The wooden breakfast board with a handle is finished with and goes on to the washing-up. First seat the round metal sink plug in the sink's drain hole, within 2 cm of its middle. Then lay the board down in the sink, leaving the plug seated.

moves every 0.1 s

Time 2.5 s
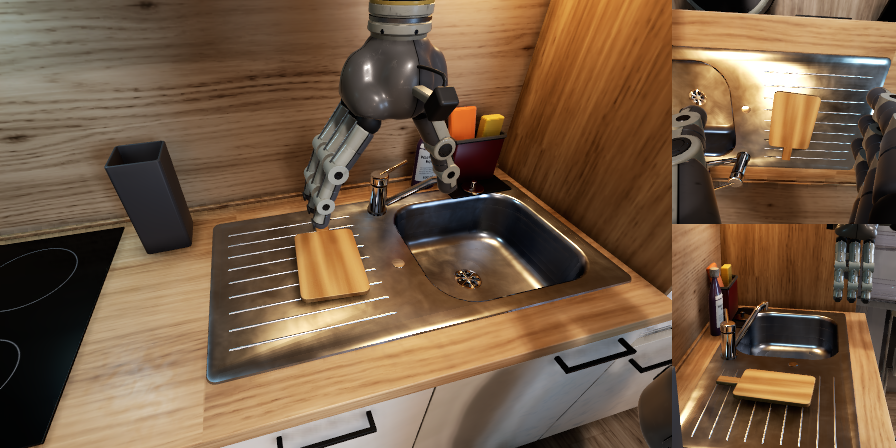C538 R515557341500600500403500475152t500408676i530590678m500590678r470590678e592455289

hold
Ri500503499r500503499
Ri500513494r500513494
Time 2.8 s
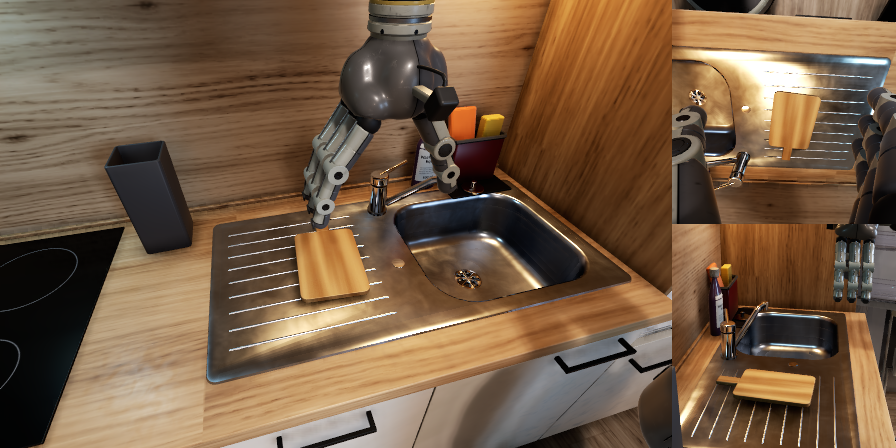C538 R515557341500600500403500475152t500408676i530592678m500590678r470592678e592455289

Ri500520490r500520490
Ri500528483r500528483
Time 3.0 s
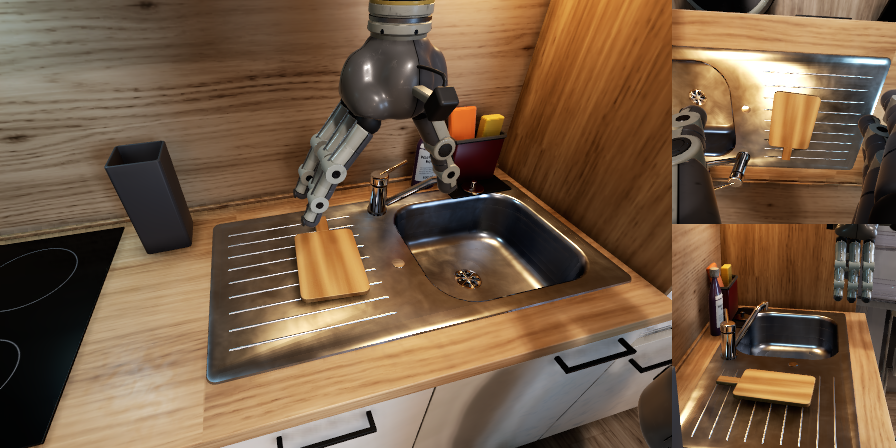C538 R515557341500600500403500475152t500408676i530606671m500590678r470606671e592455289

Ri500522485r500522485
Ri500512491r500512491
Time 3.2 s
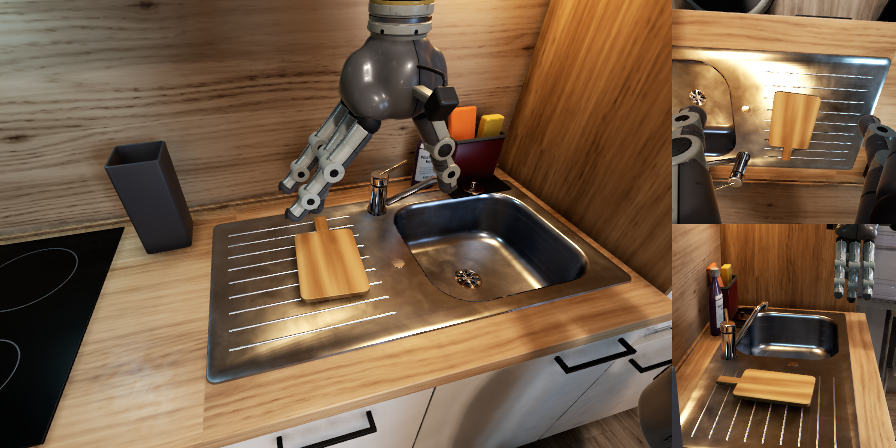C538 R515557341500600500403500475152t500407676i530621661m500590678r470621661e592455289

Ri500506495r500506495
Ri500503497r500503497
Rt500501500m500499500
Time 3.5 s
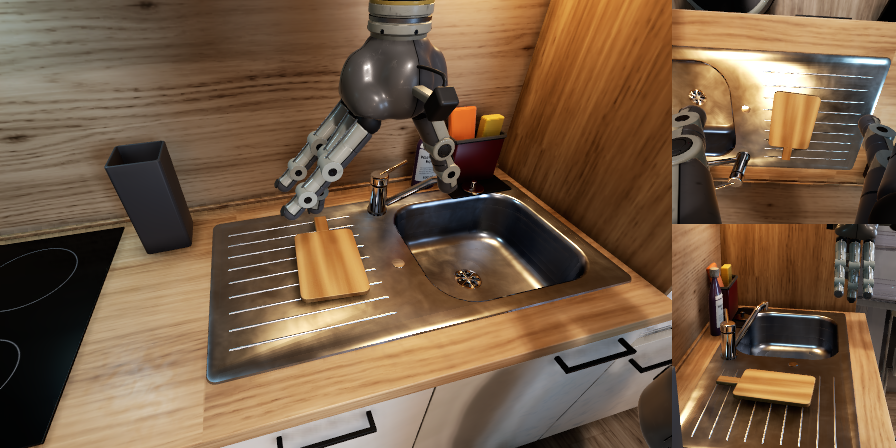C538 R515557341500600500403500475152t500407676i530623658m500590678r470623658e592455289

R505503505t500509500m500491500
R513508512t500512500m500488500
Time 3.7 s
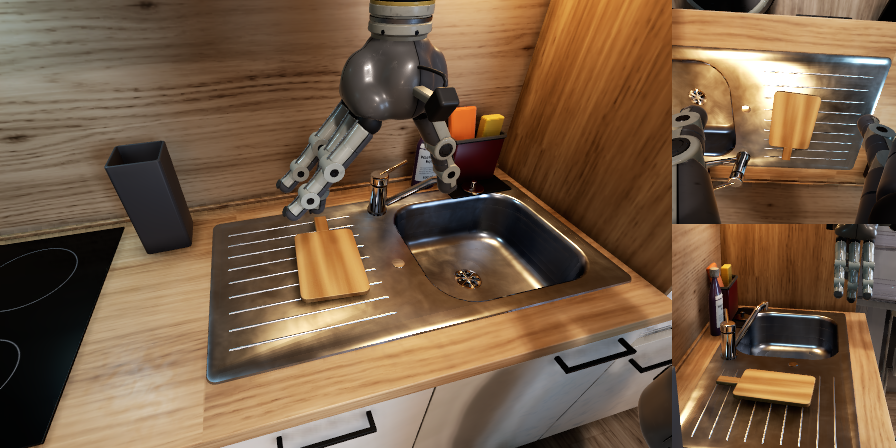C538 R515558341500600500403500475152t500410676i530621660m500587679r470621660e592455289

R523514521501500500500t500511499m500489499
R532518528501499501500t500509499m500490499
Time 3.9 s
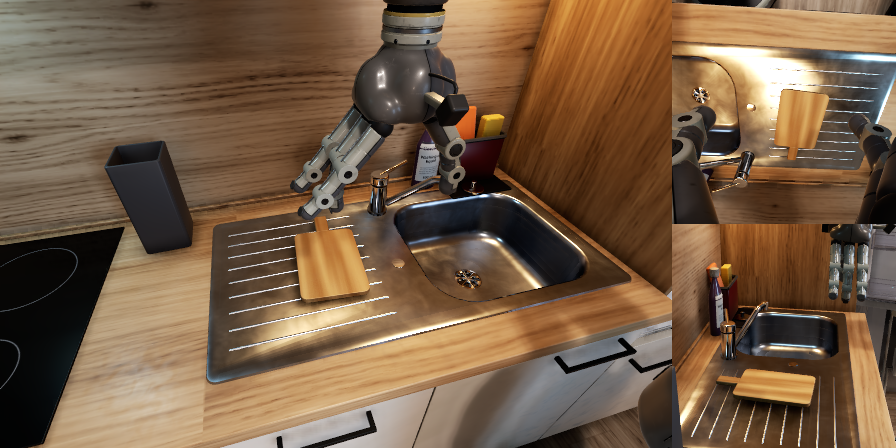C538 R520561346500600501403500475136t500418676i530621660m500578678r470621660e593455290

R536519532502499501500t500507500m500489500
R537519534504499501500t500507500m500488500
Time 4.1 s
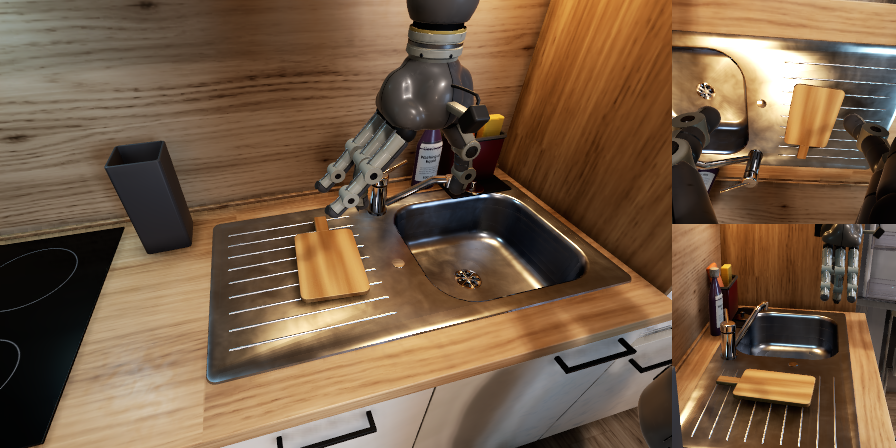C538 R528565353499600502403500474126t500423676i530621660m500572678r470621660e595454292

R537517535504498501500t500507500m500488500
R538515535504498501500t500507500m500488500
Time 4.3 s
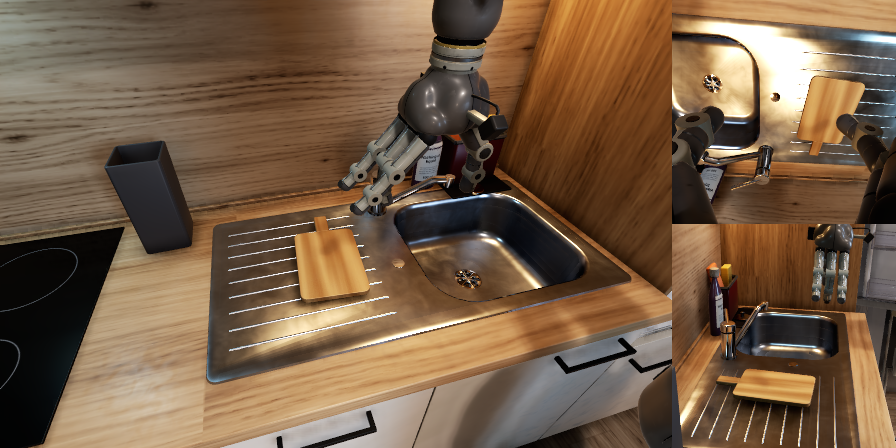C538 R536569361498600505404500472114t500427676i530621660m500564678r470621660e597454293

R539514535505498501500t500508500m500488500
R539513535505498501500t500508499m500488500
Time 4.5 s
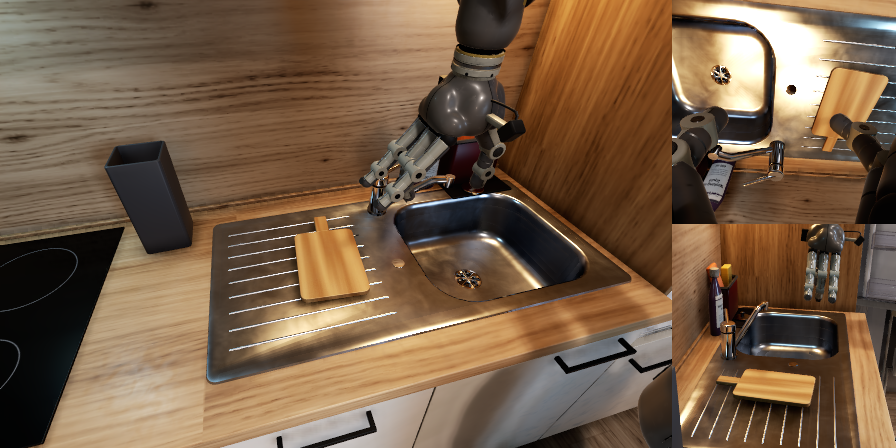C538 R545573369497600508404500471103t500431676i530621660m500557678r470621660e598454295

R538512535504498501500t500509499m500488500
R538512535504498501500t500509500m500488500
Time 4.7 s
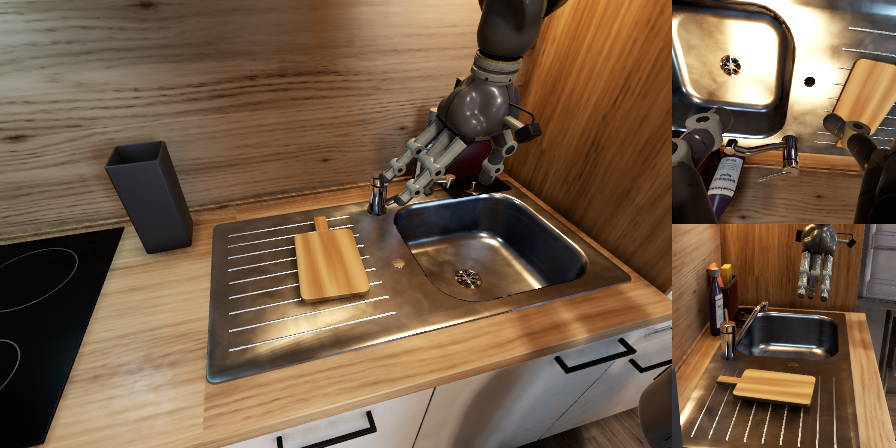C538 R554575377496599510405500469091t500436676i530621660m500550678r470621660e599454298

R538512536505498501500t500509500m500488500
R539511536505498501500t500510500m500488500
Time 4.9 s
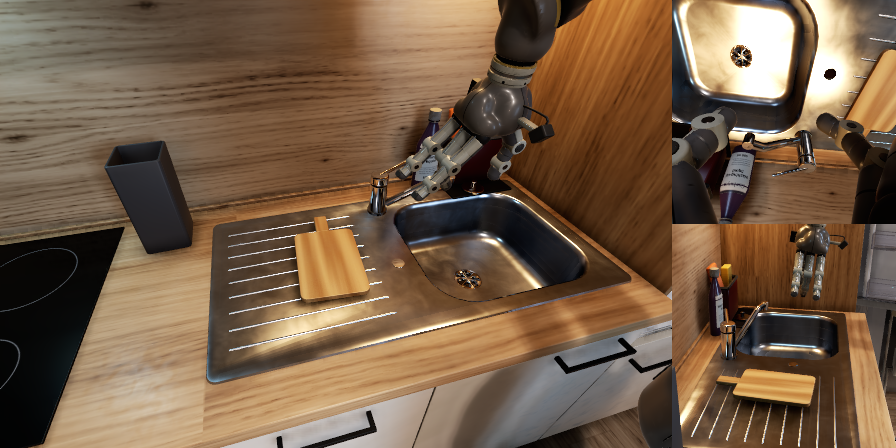C538 R562578385495599514405500467079t500440676i530621660m500543678r470621660e600455301

R538511536504498502500t500510500m500488500e501505516
R537512537504498502500t500510500m500488500
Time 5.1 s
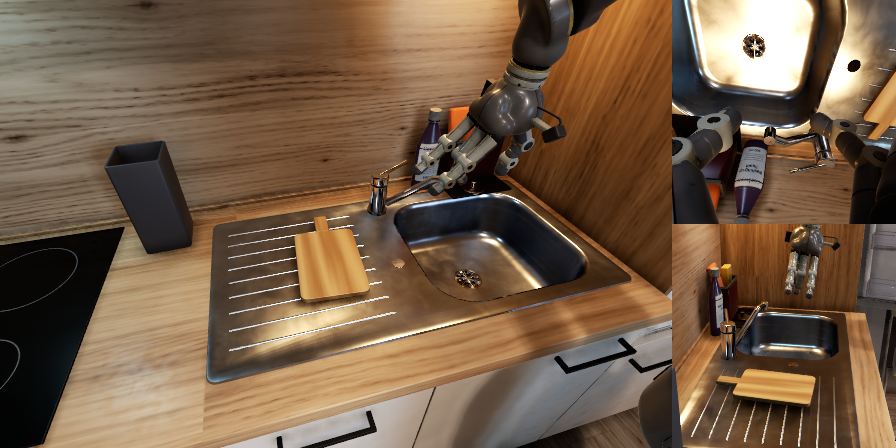C538 R571581393494598516406499466067t500446676i530621660m500536678r470621660e600456305

R537512537505498501500t500512500m500488500
R537512537505499501500t500512500m500495500
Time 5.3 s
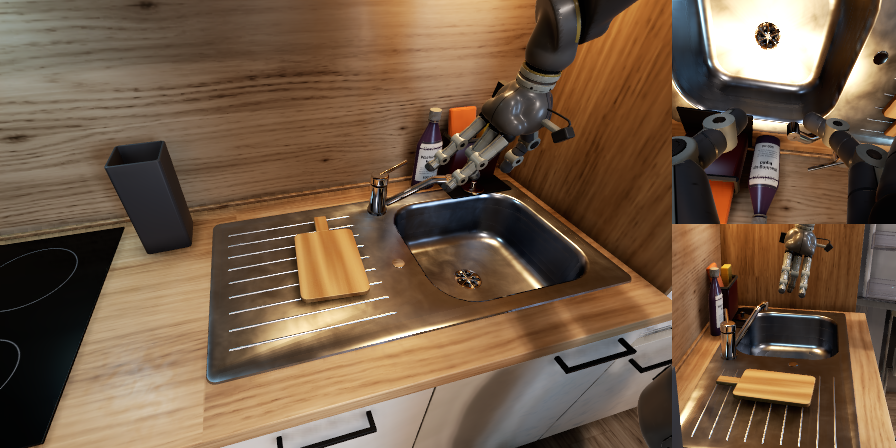C538 R579583402492598519407500464054t500452676i530621660m500528678r470621660e601458310

R535512538504499502500t500512500m500495500
R533514539504498502500t500512500
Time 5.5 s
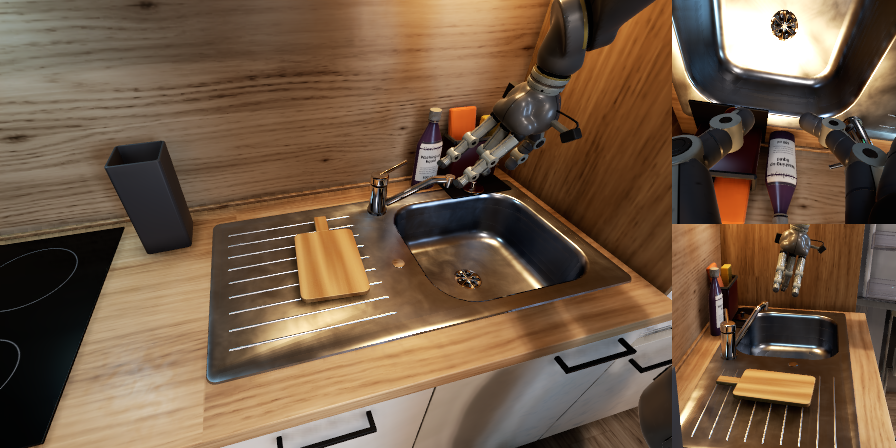C538 R587586410491597522407499463044t500459676i530621660m500526678r470621660e603460316

R532516540505498501500t500512500
R530517541505498501500t500512500
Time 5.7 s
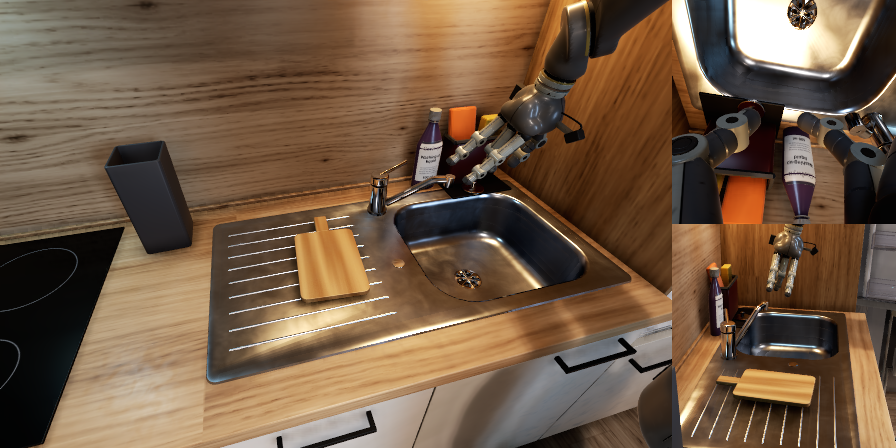C538 R594590419490596524408500462035t500465676i530621660m500524678r470621660e605464323

R524520542505498502500t500503499i500503497m500494498r500503497
R517524544505498502500t500507497i500499500m500485495r500499500
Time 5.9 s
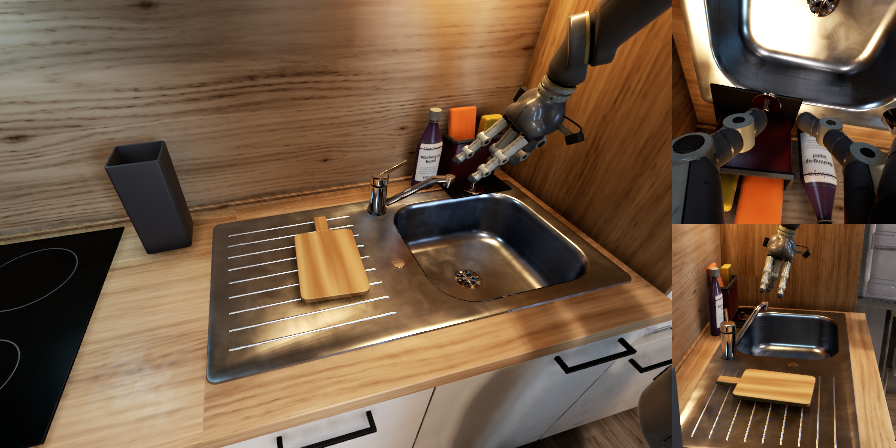C538 R600594429488596527408500460029t500471676i530621660m500523678r470621660e608468331

R508528543504498502500t500502500i500504497m500498500r500504497e505528536
R497531539t500507499i500502498m500495499r500502498e499531535
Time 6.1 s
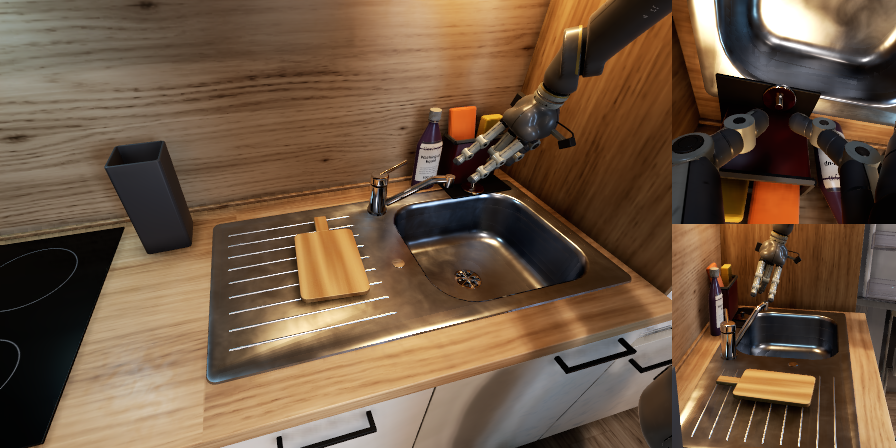C538 R603600439487595529409500459018t500473674i530618663m500514675r470618663e610475340

R490529530502500501500t500501502i500507494m500509503r500507494
R489523519t500501501i500505496r500505496
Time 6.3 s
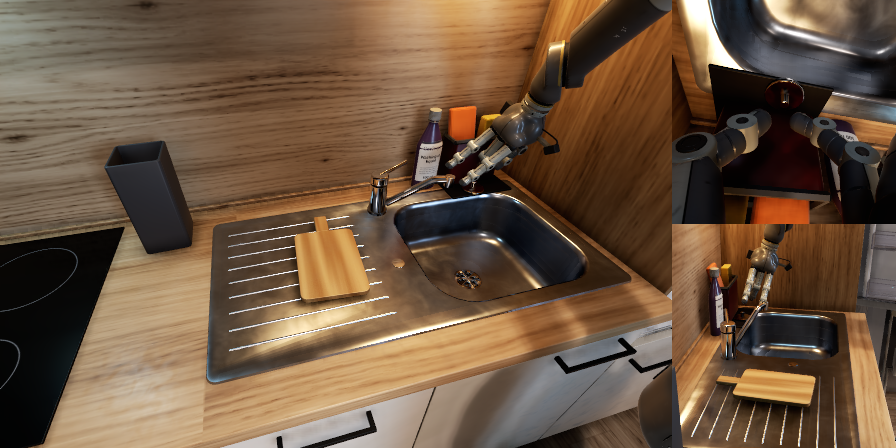C538 R601607446486594530409499459018t500475675i530620661m500516676r470620661e609481347

R492513508502500500500t500499501
R495504502
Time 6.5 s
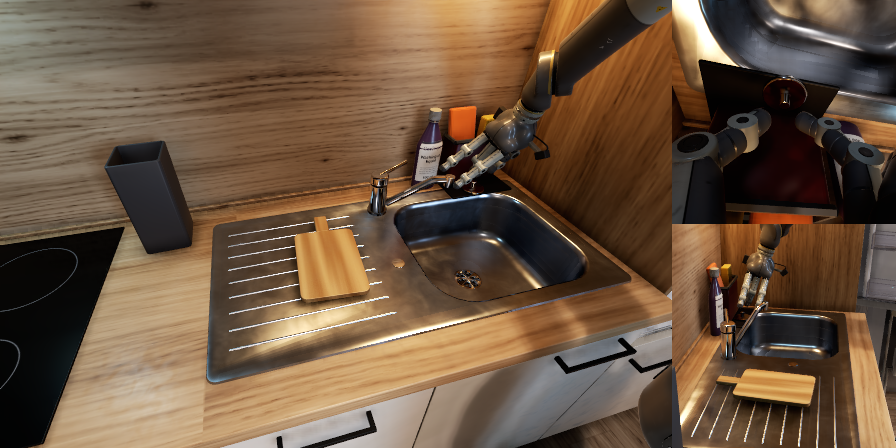C538 R599611448486594530409500459025t500474676i530624658m500522678r470624658e608484349

hold
hold
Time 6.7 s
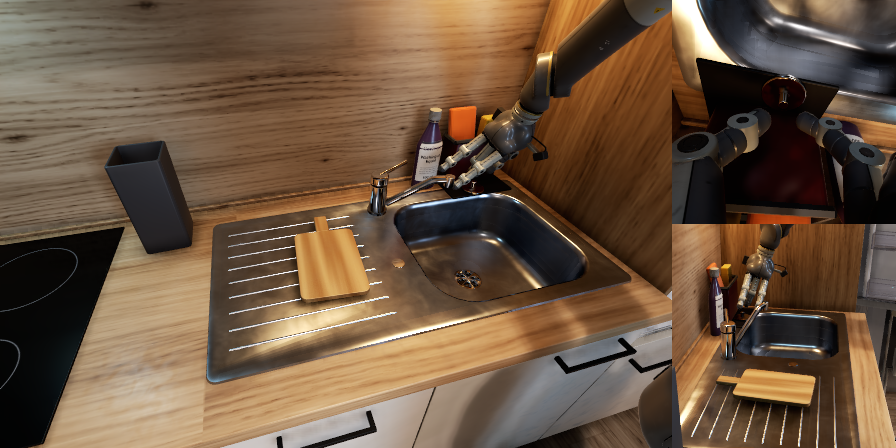C538 R599611448486594531409500459025t500474676i530624657m500523678r470624657e608484349

hold
hold
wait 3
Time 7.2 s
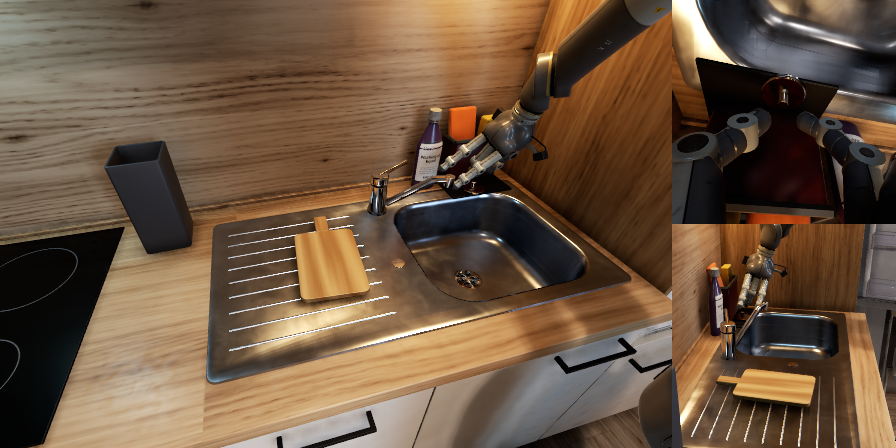C538 R599611448486594531409500459025t500474676i530624657m500523678r470624657e608484349

R498508504
R496516508
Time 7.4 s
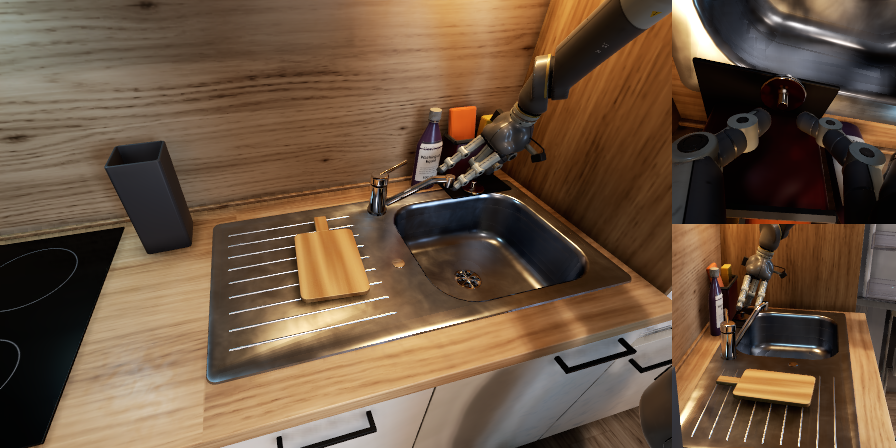C538 R598613449486594531409500459025t500474676i530624657m500523678r470624657e608485350

R496521509
R496520508
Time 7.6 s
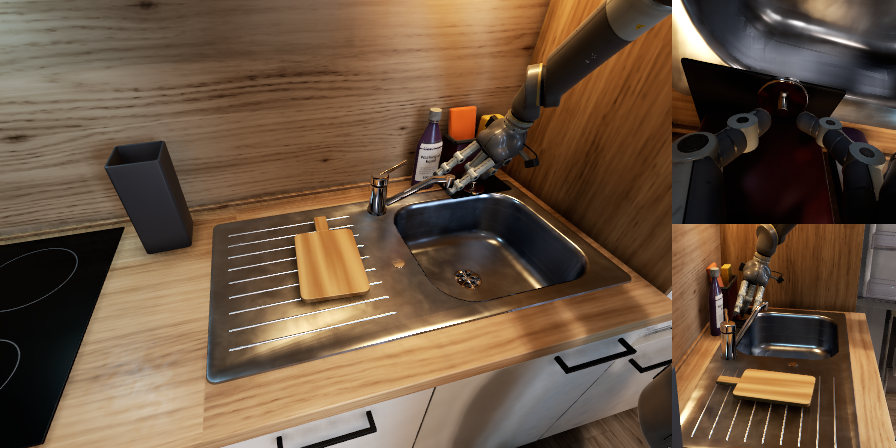C538 R597618451486594531409500459025t500474676i530624657m500523678r470624657e608489353

R498516504
R500511501
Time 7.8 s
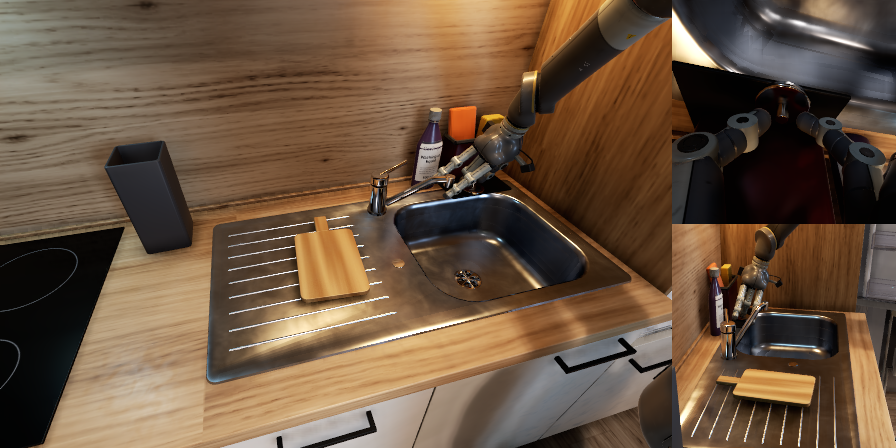C538 R597621452486594531409500459025t500474676i530624657m500523678r470624657e608492355

R500506500
hold
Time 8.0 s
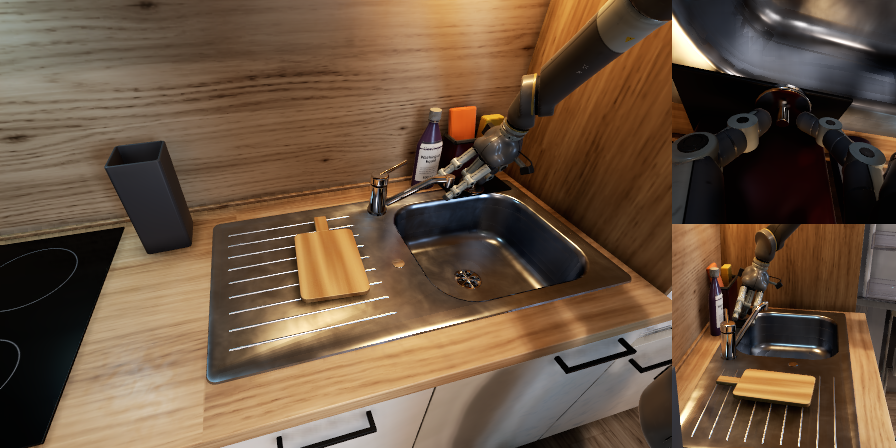C538 R597622452486594531409500459025t500475676i530624657m500523678r470624657e608493355

hold
Rt500505500m500495500
hold
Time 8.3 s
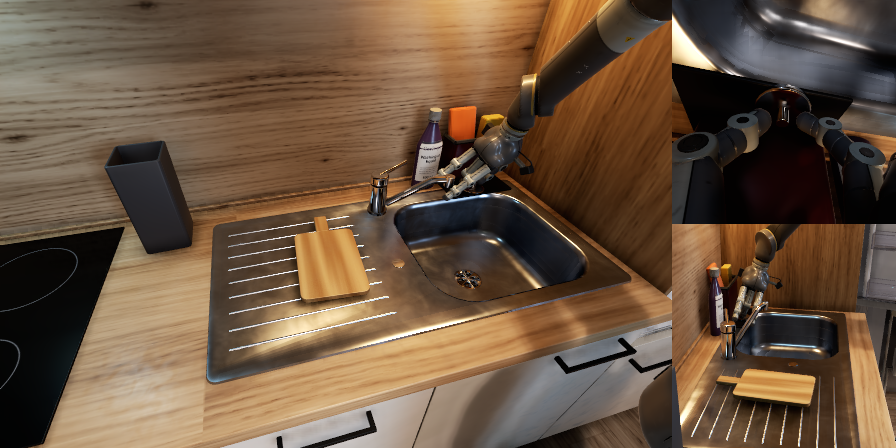C538 R597622452486594531409500459024t500475676i530624657m500522678r470624657e608492355

Rm500495500
Rt500505500m500495500
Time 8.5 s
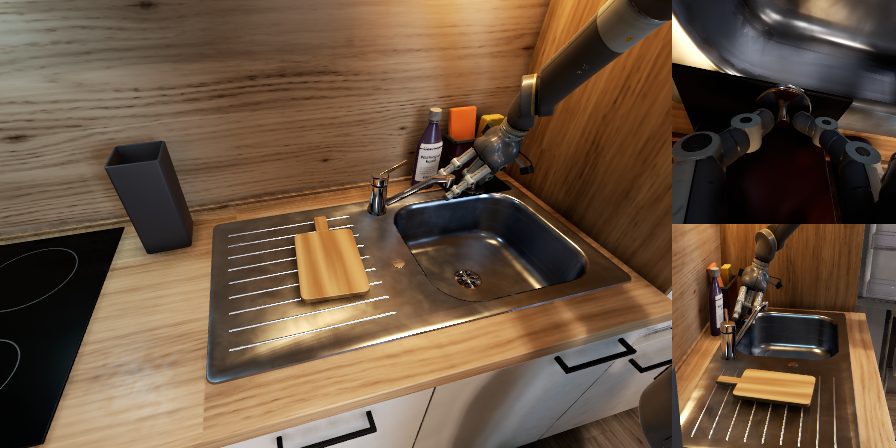C538 R597622452486594531409501459017t500478676i530624657m500519678r470624657e608492355

Rt500505500m500495500
Rt500505500m500495500
